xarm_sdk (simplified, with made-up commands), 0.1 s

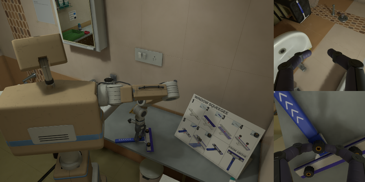R 156 -420 21, 0 0 -100, 80 -59 0, 20, tips 0 -20 130, 0 17 130. L 452 286 271, 86 9 -51, 42 46 78, 35, tips 0 26 146, 0 -25 146. Base. Camera -799 -300 1076, 82 -9 -57, -11 -99 -1
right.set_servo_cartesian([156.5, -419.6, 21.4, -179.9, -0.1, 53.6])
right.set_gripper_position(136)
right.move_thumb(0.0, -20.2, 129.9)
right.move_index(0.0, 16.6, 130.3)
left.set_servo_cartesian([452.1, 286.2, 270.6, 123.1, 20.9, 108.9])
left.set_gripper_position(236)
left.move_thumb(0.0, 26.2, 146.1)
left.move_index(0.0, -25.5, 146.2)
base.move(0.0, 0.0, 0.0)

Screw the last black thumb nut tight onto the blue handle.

right.set_servo_cartesian([156.5, -419.0, 22.6, -179.8, -0.1, 56.1])
right.set_gripper_position(127)
left.set_servo_cartesian([452.0, 286.4, 270.5, 123.2, 21.0, 109.0])
left.move_thumb(0.0, 26.4, 146.2)
left.move_index(0.0, -25.8, 146.2)
